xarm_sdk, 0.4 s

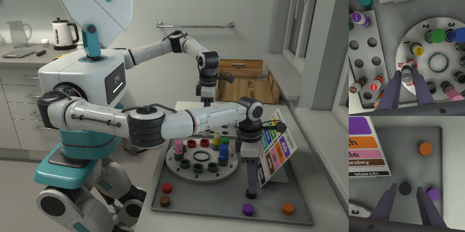R 632 -190 59, 15 -2 -99, -17 -99 0, 46. L 470 96 117, 0 1 -100, 0 -100 -1, 27. Base. Camera 490 -912 642, -13 89 -44, 99 14 -1
right.set_servo_cartesian([631.6, -189.5, 59.0, -179.7, -8.8, -9.9])
right.set_gripper_position(305)
left.set_servo_cartesian([470.1, 96.4, 117.4, -179.6, 0.3, 0.1])
left.set_gripper_position(176)
base.move(0.0, 0.0, 0.0)

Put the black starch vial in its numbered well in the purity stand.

right.set_servo_cartesian([631.3, -189.3, 59.0, -179.7, -8.8, -9.9])
left.set_servo_cartesian([466.5, 82.2, 115.4, -180.1, 0.2, 0.1])
left.set_gripper_position(137)
